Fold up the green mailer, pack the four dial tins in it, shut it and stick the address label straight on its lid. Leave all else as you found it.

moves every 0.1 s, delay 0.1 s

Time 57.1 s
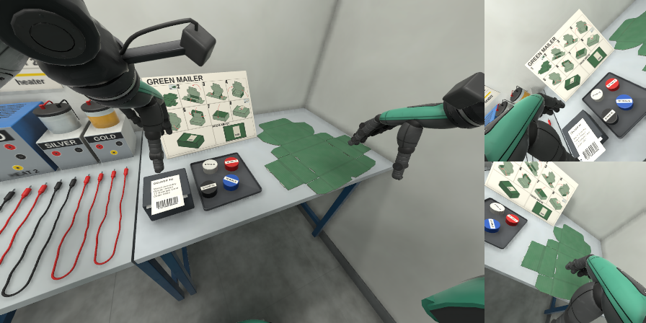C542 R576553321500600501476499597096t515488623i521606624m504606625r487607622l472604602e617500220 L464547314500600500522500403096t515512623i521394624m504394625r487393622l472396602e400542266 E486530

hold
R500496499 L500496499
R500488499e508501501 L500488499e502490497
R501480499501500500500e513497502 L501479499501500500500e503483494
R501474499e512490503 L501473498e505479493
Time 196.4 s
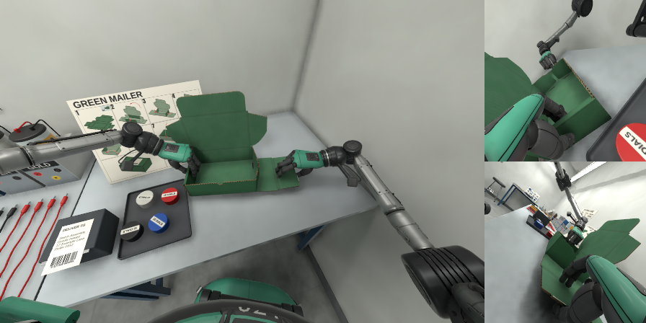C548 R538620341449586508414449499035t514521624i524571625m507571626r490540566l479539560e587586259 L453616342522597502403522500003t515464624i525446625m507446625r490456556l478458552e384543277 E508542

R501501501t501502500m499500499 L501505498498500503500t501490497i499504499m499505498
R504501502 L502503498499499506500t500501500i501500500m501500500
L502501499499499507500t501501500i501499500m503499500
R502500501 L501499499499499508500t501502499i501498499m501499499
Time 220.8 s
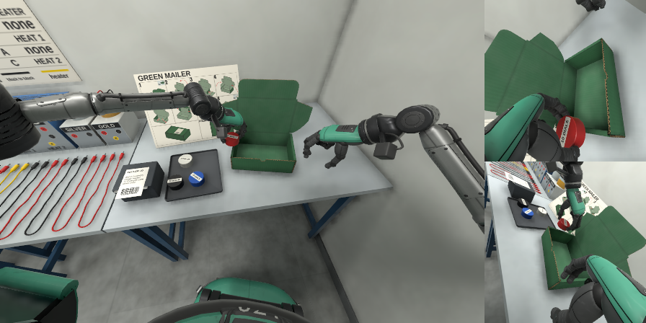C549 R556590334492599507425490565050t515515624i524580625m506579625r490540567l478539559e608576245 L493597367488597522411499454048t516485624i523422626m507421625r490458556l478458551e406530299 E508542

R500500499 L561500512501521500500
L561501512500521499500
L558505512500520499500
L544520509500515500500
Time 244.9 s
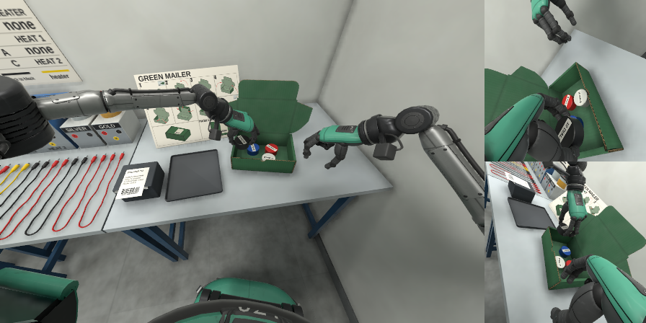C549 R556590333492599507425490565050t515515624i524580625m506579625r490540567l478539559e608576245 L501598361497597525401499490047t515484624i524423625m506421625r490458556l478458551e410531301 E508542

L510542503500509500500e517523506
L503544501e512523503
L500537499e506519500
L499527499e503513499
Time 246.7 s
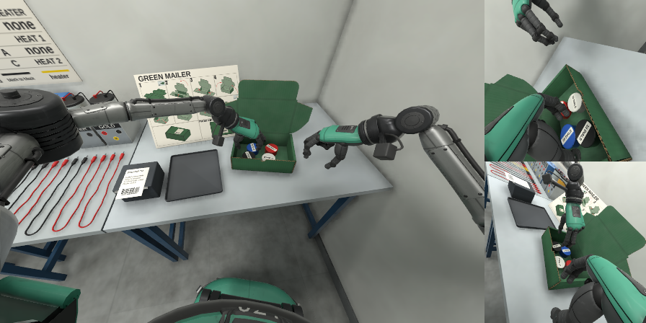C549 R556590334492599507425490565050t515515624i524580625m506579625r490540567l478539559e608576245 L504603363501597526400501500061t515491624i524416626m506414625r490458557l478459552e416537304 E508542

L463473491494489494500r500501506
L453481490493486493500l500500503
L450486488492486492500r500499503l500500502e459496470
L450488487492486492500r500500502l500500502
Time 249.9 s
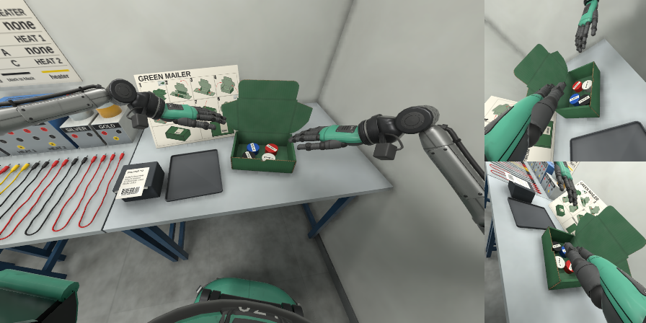C549 R556590334492599507425490565027t557604574i527643597m504649607r483640603l459618590e608576245 L463585352515599507412517457029t555396575i527357596m504347602r482355598l460377585e382532275 E508542

hold
Rm500501499r500503497l500503497 Le499509498
Le500515499
Le500516499
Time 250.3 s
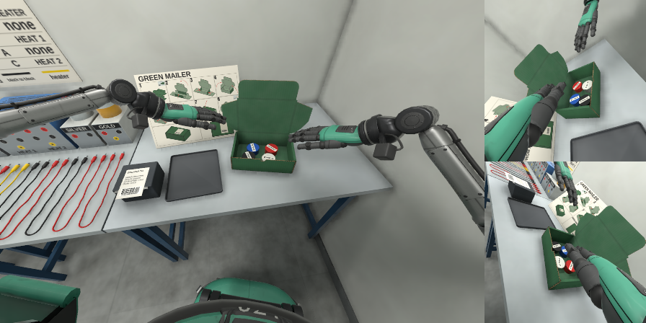C549 R556590334492599507425490565029t555604574i527644597m505653602r482645597l460623585e608576245 L463585352515599508411517457029t555396575i527357596m504347602r482355598l460377585e382534275 E508542

Rt501499500 Le501515500
L501500500e501515499
Rt501500500 Le501516498
Le502516499
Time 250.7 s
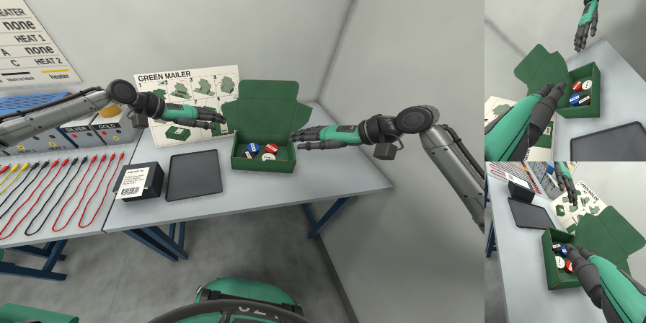C549 R556590334492599507425490565030t556604574i527644597m505653602r482645597l460623585e608576245 L463585352515599508411517457029t555396575i527357596m504347602r482355598l460377585e382541274 E508542

L500500499e502516499
Rt499500500 L500500500499500499500e503517499
Le504519499
L500500500e505520499
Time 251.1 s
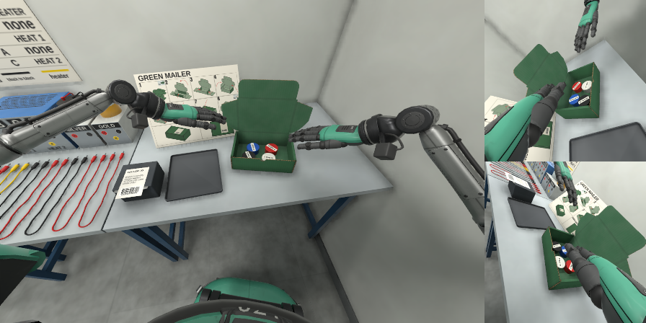C549 R556590333492599507425490565030t556604574i527644597m505653602r482645597l460623585e608576245 L463585352516598507412517457029t555396575i527357596m504347602r482355598l460377585e383548274 E508542

L501500499e507523499
Le509525499
Le511527499
Le513527499
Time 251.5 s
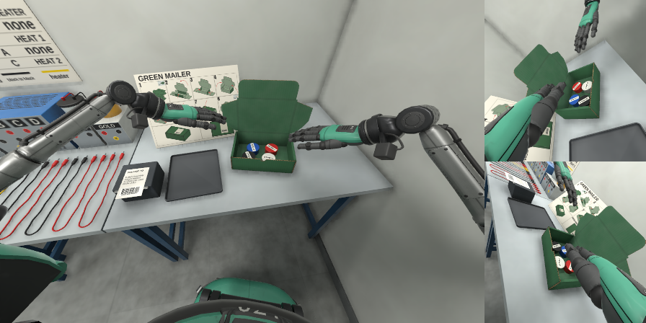C549 R556590333492599507425490565030t555604574i527644597m505653602r482645597l460623585e608576245 L463585352516598507412518457029t555396575i527357596m504347602r482355598l460377585e386557273 E508542

hold
L500500499
L500500499
hold
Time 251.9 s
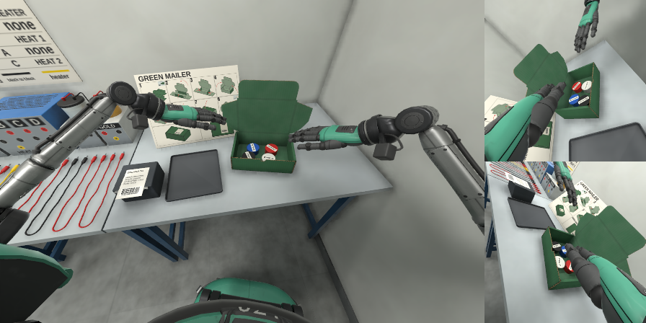C549 R556590334492599507425490565030t555604574i527644597m505653602r482645597l460623585e608576245 L463585352516598507412517457029t555396575i527357596m504347602r482355598l460377585e389564273 E508542

hold
R493493505502504502500 L501498503495495495500
R486486509504508503500 L502496506490491491500
R483483511506510503500 L502495508487490489500
R483484511506510503500 L501495508487490488500
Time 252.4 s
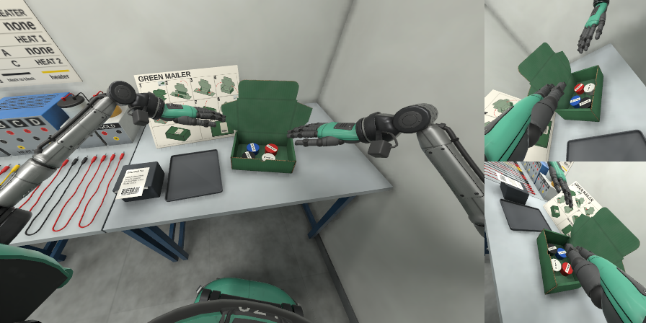C549 R553587336490599510429486569030t555604574i527644597m505653602r482645597l460623585e607577246 L463584353522598501416520449029t555396575i527357596m504347602r482355598l460377585e390565274 E508542

R484484510505510503500 L501496507488490488500
R484484510505510503500 L501497506488490489500
R483484511506509503500 L502497507488490489500
R483484511506509503500 L502496507488490489500
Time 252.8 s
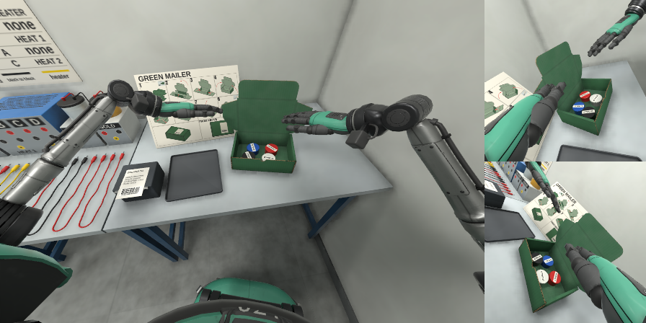C549 R546580341488597519441477577030t555604574i527644597m505653602r482645597l460623585e604578249 L465582356539591488428522434029t555396575i527357596m504347602r482355598l460377585e392567275 E508542

R483484510506510503500 L501496507488490489500
R484484510506510503500 L501497506488489489500
R483484510506509504500 L502497506488489489500
R483484511506509504500 L501496506488490489500
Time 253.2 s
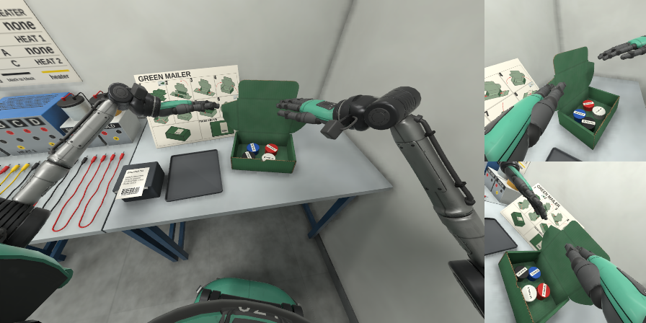C549 R539573346487595529454468583030t555604574i527644597m505653602r482645597l460623585e599580254 L466580358556580479443519420029t555396575i527357596m504347602r482355598l460377585e394569275 E508542

R483484511505510503500 L501496506488490488500
R483485511505510503500 L502497506488490488500
R483485512506509503500 L502498506488490489500
R485486515506509503500 L502497506488490489500
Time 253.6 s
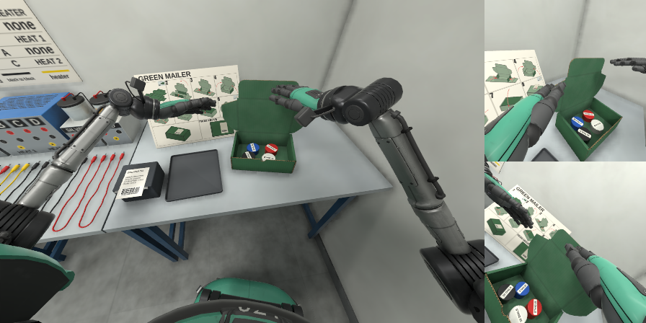C549 R531566351487591538468459586030t555604574i527644597m505653602r482645597l460623585e592581260 L467578361572564475459511410029t555396575i527357596m504347602r482355598l460377585e395571274 E508542

R491492529504507502500 L502497505488490489500
R497498544502504501500 L502497505488490489500
R500507544 L502498506487490489500
R503513533 L502498506487490488500
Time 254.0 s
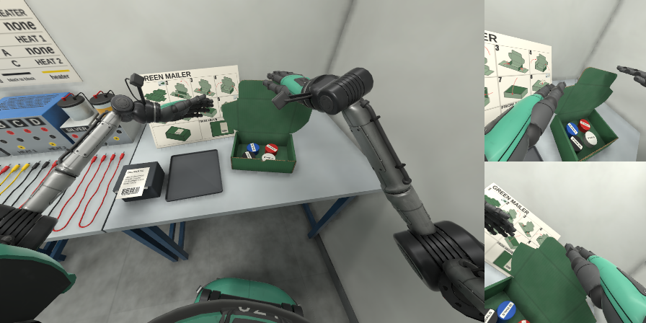C549 R527563364488589544478454586030t555604574i527644597m505653602r482645597l460623585e584580268 L469576364585547477474499403029t555396575i527357596m504347602r482355598l460377585e395573273 E508542

R503516517 L503497505488490488500
R501516504 L504496504488490489500
R500512496 L506496508488489489500
R500506492i500500499 L509497514489490490500
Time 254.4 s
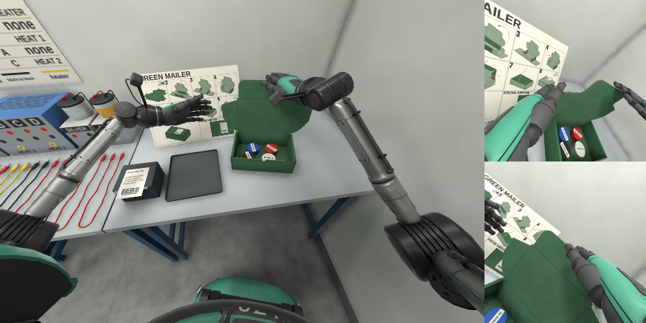C549 R528569373488589545478454586030t555604574i527644596m505653602r482645597l460623585e581580270 L470574366595527483487484402029t555396575i527357596m504347602r482355598l460377585e396575271 E508542

R499506489 L516499524492493493500
R499507488i500498502 L522499532496496496500
R500513489l500498502 L525499536
R500519490i500497505 L523500534
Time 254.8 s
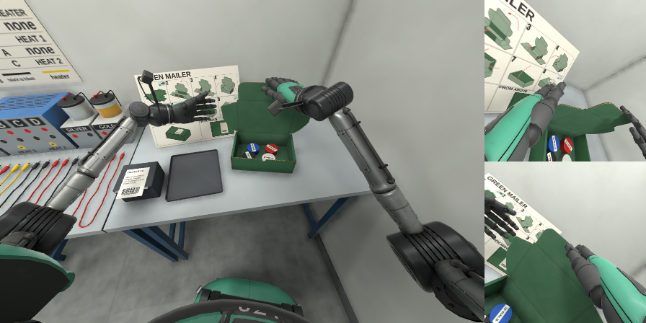C549 R527570369488588546478452585031t555604574i527646593m505653602r482645597l460625583e583582267 L477573376599514491495473404029t555396575i527357596m504347602r482355598l460377585e402576278 E508542

R500524487i500497504r500499501l501496504 L515500521
R500528485l500497504
R503530491491499499500i500492509m499497504r500496504l501494508
R507533500485497497500i500492510l500493509 L500502503499500500500
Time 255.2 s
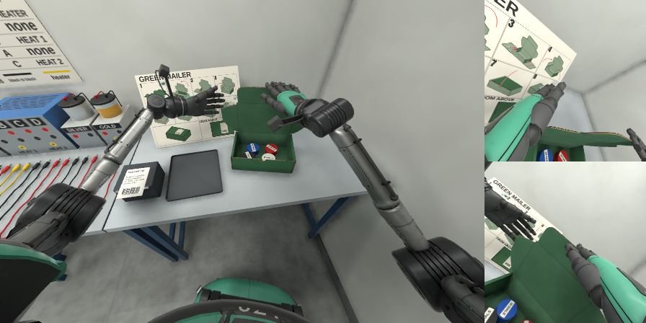C548 R527574364488585551478448582034t555604574i527649590m505656598r483648594l460627579e584587261 L483573386599514491495473404029t555396575i527357596m504347602r482355598l460377585e411576287 E508542

R510538507481494496500i499491511m499496505
R511530508482492496500i499491509m500497503r499499502l500495506
R511519503484491496500i498496503m501500500r500501500l500501499 L500500501
R511514498486491496500i498498500r500499502l500502497
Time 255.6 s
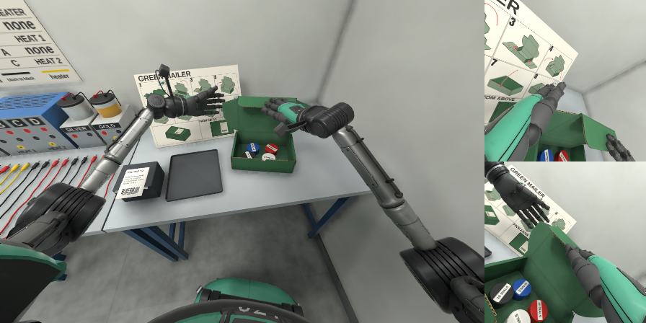C549 R530584363489593535469463587029t555604574i528640601m504654601r483645597l460620588e587584261 L483573385599514491495472404029t555396575i527357596m504347602r482355598l460377585e411575285 E508542

R509512500487492495500i499502496m500497504r500498502l500503497
R508511506488493495500i500504494r500496505
R507510510490494496500i501505495m499496505r499497504
R509508506492494497500i501503498m499496504r499496505l500500499
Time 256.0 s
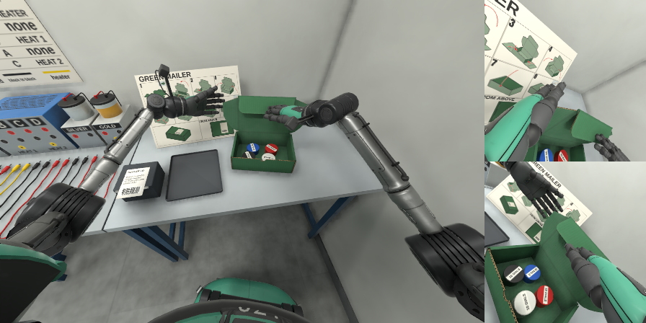C548 R534589363492598519456479587029t555604574i526639600m505655600r483647595l460623585e588579266 L483573386599514491495472404029t555396575i527357596m504347602r482355598l460377585e411575286 E508542

R517501484493490498500i501502499r499497504l499501498
R527493464492488499500i500501499m499497503r499497503
R529489466489496506500m500501500l500502498
R526489479484508513500m500502498r498498502
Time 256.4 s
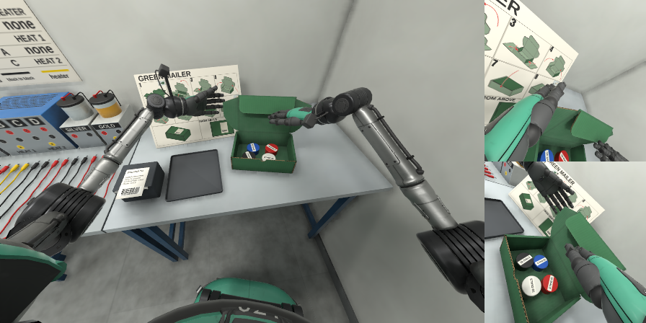C549 R541589357493599509444488582029t555604574i527643597m504651604r483646597l460622587e594576264 L483573385599514491495472404029t555396575i527357596m504347602r482355598l460377585e411575286 E508542

R520492491481516517500r498497503
R516492498481520518500m500502497r500499500l499501498
R515492500481521518500m500503497r501501499
R515492499481522518500
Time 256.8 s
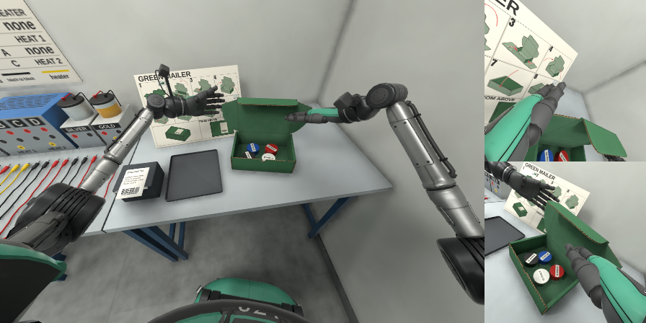C549 R549585350469595489463498593029t555604574i527644597m504651605r482642600l460624585e597576261 L483573385599514491495472404029t555396575i527357596m504347602r482355598l460377585e411575286 E508542

R515493498482522518500l500501499
R515494499482521518500m500501498
R514494499482521518500m500500499e504501494
R513494500484521519500m500499500l500501498
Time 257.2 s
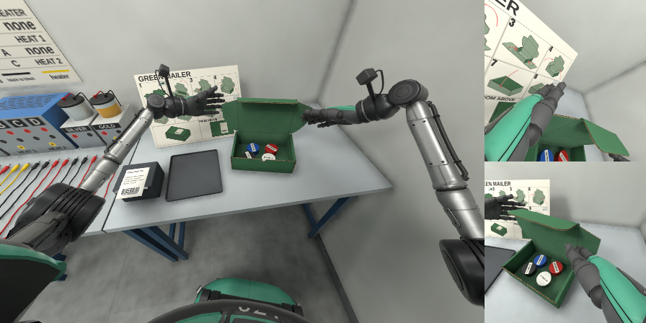C549 R554581350440577480492519598030t555604574i527644597m504654602r482645598l460623585e597577260 L483573385599514491495472404029t555396575i527357596m504347602r482355598l460377585e411575286 E508542

R514493510489519521500
R514493522496517525500
R511493535503515527500l500501499
R508493544508514527500
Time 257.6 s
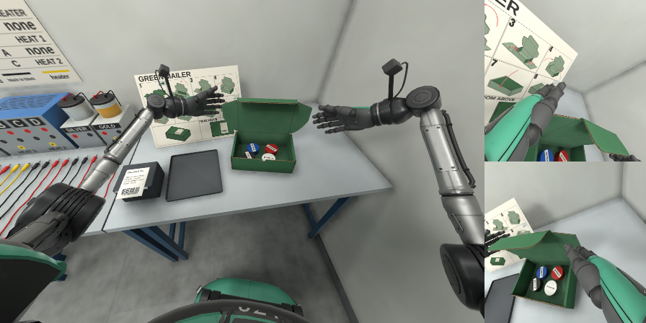C549 R559577355414550490510535593030t555604574i527644597m504653602r482645598l460622587e596579258 L483573386599514491495472404029t555396575i527357596m504347602r482355598l460377585e411575286 E508542

R498494551509512523500
R490495552508509518500l499502498
R490497534505505510500
hold
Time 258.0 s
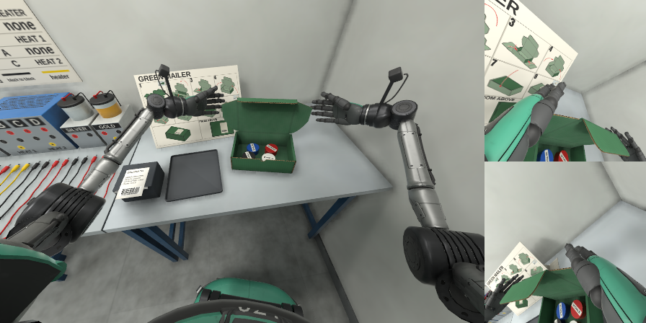C549 R559574376402517509514529595030t555604574i527644597m504653602r482645598l460623585e585580267 L483573385599514491495472404029t555396575i527357596m504347602r482355598l460377585e411575286 E508542

hold
hold
hold
hold
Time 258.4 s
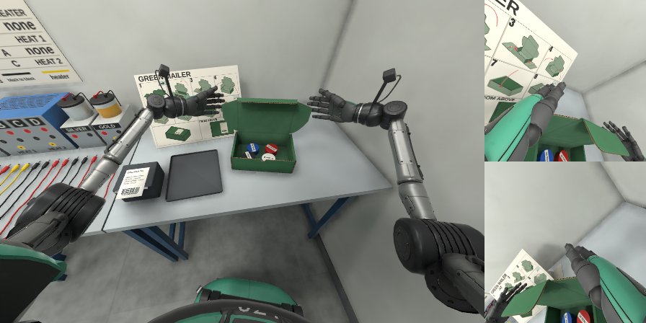C549 R558573379402514511515528595030t555604574i527644597m504653602r482645598l460623585e583579269 L483573386599514491495472404029t555396575i527357596m504347602r482355598l460377585e411575286 E508542

R499500501
R499499501
hold
hold
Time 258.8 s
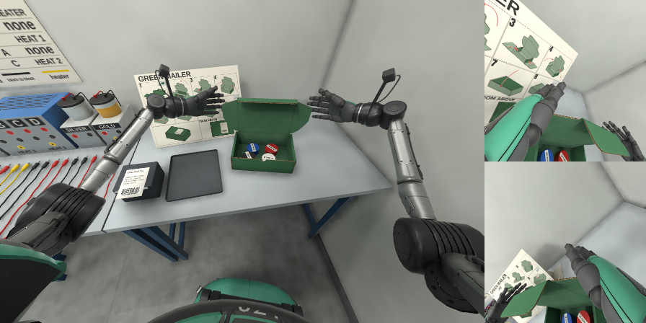C549 R558573379402514511515528595030t555604574i527644597m504653602r482645598l460623585e583579269 L483573385599514491495472404029t555396575i527357596m504347602r482355598l460377585e411575286 E508542

hold
R487498504501500500500 L515498501501500500500
R475496507502500500500 L529496502502500499500
R476498503501501500500 L527497499501499499500
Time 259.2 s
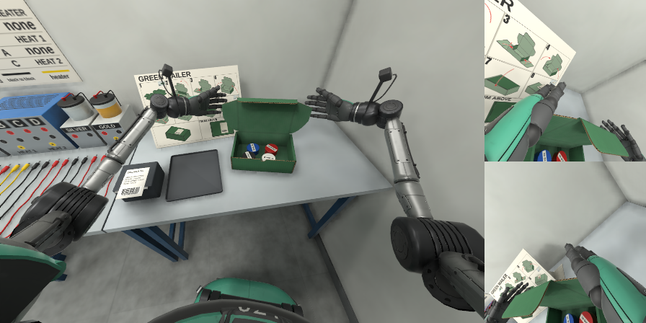C549 R554573380402514511515527595030t555604574i527644597m504653602r482645598l460623585e583579270 L487573386599514491495473404029t555396575i527357596m504347602r482355598l460377585e412576286 E508542

R484500497500502500500 L517500494500498500500
R489500493500502501500 L510501491500497500500
R491500491501503500500 L506500490501497500500
R490501489500503500500l501499501 L507500487500497500500
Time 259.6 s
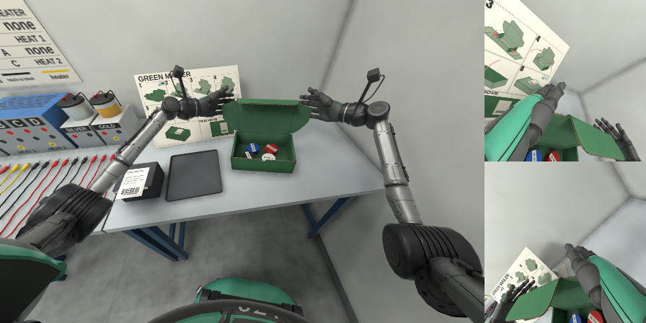C549 R548573379402514514518526595030t555604574i527644597m504653602r482645598l460624584e580582268 L494572384599513495498474404029t555396575i527357596m504347602r482355598l460377585e414577286 E508542

R487502486500504500500l501499501 L510501484500496500500
R483501484499508500500 L514501481499492500500
R479501484498512500500 L517501480498488500500l500501502
R474500488499515501500 L524500481498486500500l500502503e503512490
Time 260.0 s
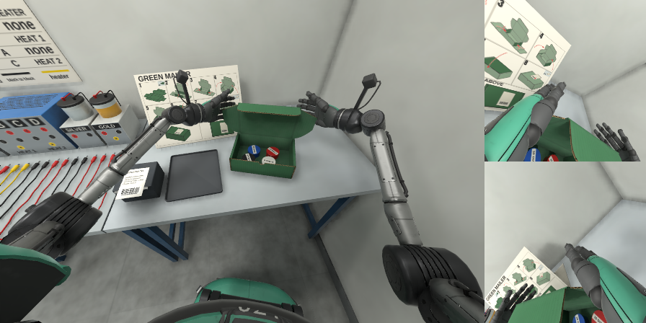C549 R543573374404516525528527592030t555604574i527644597m504653602r482645598l461621588e579589260 L497573377599515505509473404029t555396575i527357596m504347602r482355598l460375582e409578282 E508542

R470499494500517502500 L529499486499484499500e522524491
R474499500499518501500e482512490 L527498494499482498500l500502502e537531491
R478499504498518501500e486506496 L523498500499482498500l500502502
R481497506499517501500e484504501 L520497503499483499500
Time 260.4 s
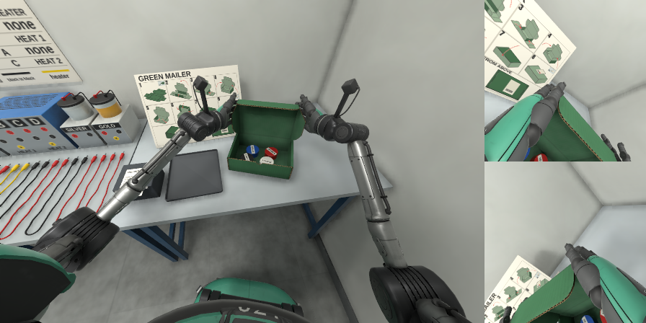C549 R533573373414516548550528582030t555604574i527644597m504653602r482645598l461621587e574595253 L507573374594516529533472410029t555396575i527357596m504347602r482355598l460376584e416586277 E508542

R482495506500514501500l499501498e482503503 L518495503499486499500l501503503
R486496504501508502500e487502503 L513496501500492499500r501501501
R491497501501502502500l499500499 Li500499500m500500501l502504505
Rl499499501 Li500499500m500501502r501504504
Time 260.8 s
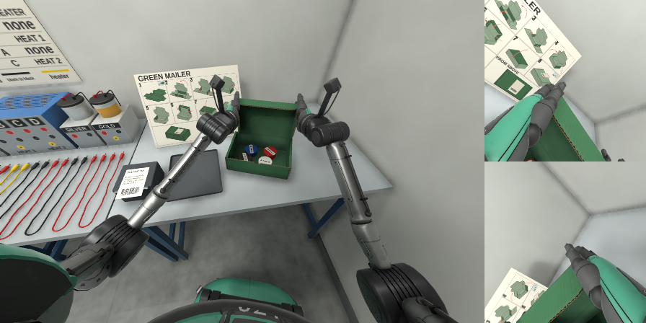C549 R530572375424517562564528571030t555604574i527644597m504653602r482645598l460625582e568597253 L511572376587517546549472417030t555396575i527356595m504346601r481352594l459375582e430593276 E508542

Rl499498502 Lr501504505
Rl499497502 Lt500500499i500503503l501505506
R503499499l500497502e508498499 L497499500i500502503r501503504l502506506
R515499496l500498501e519497495 L484499503i499503504r501505506
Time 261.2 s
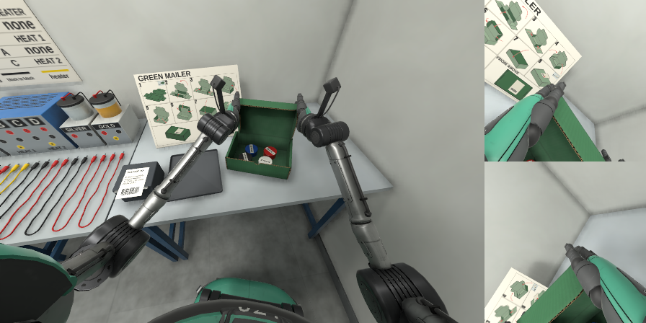C549 R530572375423517562564528572030t555604574i527644597m504653602r482645598l459626581e568597253 L511572376587516546549472417030t555396574i527355595m504345601r482353595l460376584e431593275 E508542

R518499492500498502500l500499500 L479499502499505498500r501504505l502505505
R512500488500497501500l500501497 L481500498499510499500t500500501i500501500m500500499r500500501l501504504
R505500487500497501500l500501498 L485500495500514499500m500500499r500498498
R503500487500496501500l500501499 L486499494500515500500l499500500
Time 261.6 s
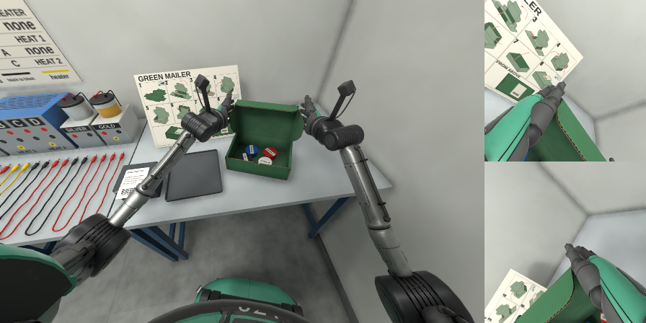C549 R535572371421515560561529574030t555604574i527644597m504653602r482645598l460622586e575596250 L503572376592515536539471413028t556396574i526358598m504347603r483356599l462382590e422590275 E508542

R502500486500496500500 L486500494500515500500i500499499l499497497
R502499486500496500500l500501498 L487500494500514500500t501500500r500501500l499496496
R493500493500501500500l500501498 L499500495500506500500r500501500l499496497e486488503
R480500504500509500500l500501498e473508505 L519500497500495500500r500501500l499497498
